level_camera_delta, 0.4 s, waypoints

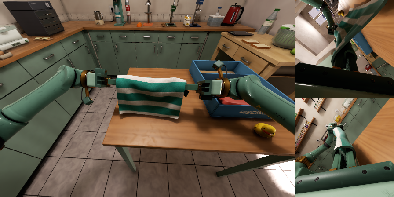R 120 241 296, -97 13 19, 23 61 76, 9. L -89 239 318, 99 12 0, -7 61 79, 9. Base. Head 3 46. Camera 396, 0 72 70, 100 0 0

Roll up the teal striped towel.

R500500500499500500497 L500500500499500500496 B500500500
